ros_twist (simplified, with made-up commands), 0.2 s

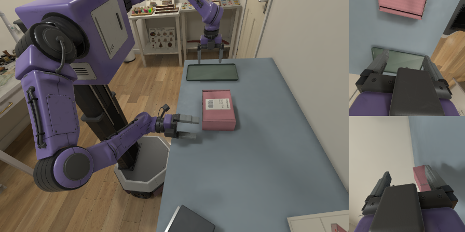R 426 -189 109, 99 -1 -11, -11 0 -99, 94. L 488 203 191, 0 -1 -100, -100 -1 0, 94. Base. Camera 446 -588 623, -16 66 -73, 99 13 -10

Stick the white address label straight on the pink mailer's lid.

right_twist: {linear: {x: 0.000, y: 0.000, z: 0.000}, angular: {x: 0.00, y: 0.00, z: 0.00}}
right_gripper: {position: 0.094}
left_twist: {linear: {x: -0.001, y: 0.003, z: 0.002}, angular: {x: 0.00, y: 0.00, z: 0.00}}
left_gripper: {position: 0.094}
cmd_vel: {linear: {x: 0.000, y: 0.000}, angular: {z: 0.00}}
